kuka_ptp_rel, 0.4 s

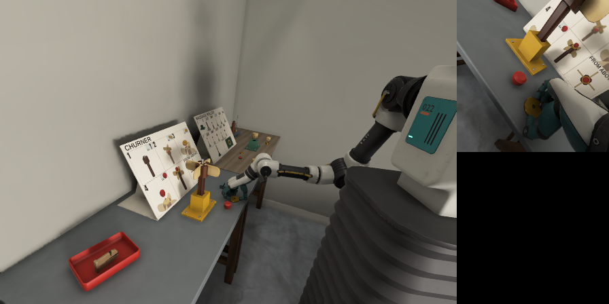R joints 1 18 90 23 -53 -8, 451 -334 -4, 1 0 -100, 99 11 1, 24, tips 16 19 107, 17 73 107, 6 44 73, -10 40 65, -22 39 59. Torso joints 443. Base. Camera 475 471 563, 3 -92 -38, -99 -8 11

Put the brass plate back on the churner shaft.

PTP_REL {A1 -0.24, A2 0.40, A3 1.64, A4 -0.08, A5 -1.25, A6 0.77}
GRIP(8.4)
SET_thumb({thumb_x 1.0, thumb_y 3.7, thumb_z -0.9})
SET_index({index_x 1.0, index_y -4.1, index_z -0.9})
SET_middle({middle_x 0.0, middle_y 0.1, middle_z -2.5})
SET_ring({ring_x 0.0, ring_y -0.1, ring_z -2.5})
SET_little({little_x 1.0, little_y 1.0, little_z -2.5})
